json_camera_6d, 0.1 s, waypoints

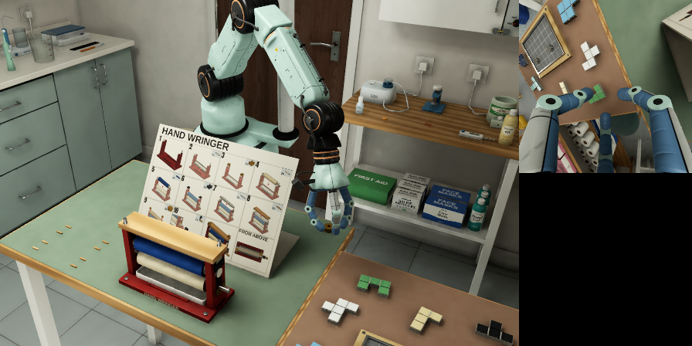R 172 123 1134, 11 99 13, -4 -12 99, 41, tips 0 -29 147, 25 14 146, -25 15 146. Base. Camera 816, 1 -87 -50
{"arm": {"position": [0.172, 0.123, 1.134], "rotation": [-0.993, 0.118, -0.029, -0.044, -0.125, 0.991], "gripper": 0.041, "thumb": [0.000, -0.029, 0.147], "index": [0.025, 0.014, 0.146], "middle": [-0.025, 0.015, 0.146]}, "base": [0.000, 0.000, 0.000]}

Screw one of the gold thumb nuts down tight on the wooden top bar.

{"arm": {"position": [0.206, 0.125, 1.200], "rotation": [-0.996, 0.066, 0.055, 0.038, -0.235, 0.971], "gripper": 0.041, "thumb": [0.000, -0.029, 0.146], "index": [0.025, 0.014, 0.146], "middle": [-0.025, 0.015, 0.147]}, "base": [0.000, 0.000, 0.000]}
